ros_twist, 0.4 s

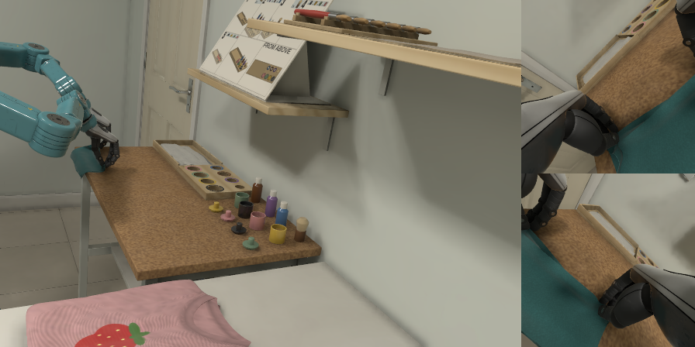R 528 -91 26, 0 0 -100, 100 0 0, 0, tips 15 43 122, 21 55 125, 4 55 124. L 549 99 27, 0 0 -100, -100 0 0, 0, tips 16 -41 123, 21 -53 125, 4 -52 124. Base. Camera 199 -1621 563, 49 81 -32, 87 -47 15

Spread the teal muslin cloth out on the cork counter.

right_twist: {linear: {x: 0.004, y: 0.000, z: -0.003}, angular: {x: 0.00, y: 0.00, z: 0.00}}
right_gripper: {position: 0.000}
right_thumb: {thumb_x: 0.000, thumb_y: 0.000, thumb_z: 0.000}
right_index: {index_x: 0.000, index_y: 0.000, index_z: 0.000}
right_middle: {middle_x: 0.000, middle_y: 0.000, middle_z: 0.000}
left_twist: {linear: {x: 0.004, y: 0.001, z: -0.007}, angular: {x: 0.00, y: 0.00, z: 0.00}}
left_gripper: {position: 0.000}
left_thumb: {thumb_x: 0.000, thumb_y: 0.000, thumb_z: 0.000}
left_index: {index_x: 0.000, index_y: 0.000, index_z: 0.000}
left_middle: {middle_x: 0.000, middle_y: 0.000, middle_z: 0.000}
cmd_vel: {linear: {x: 0.000, y: 0.000}, angular: {z: 0.000}}
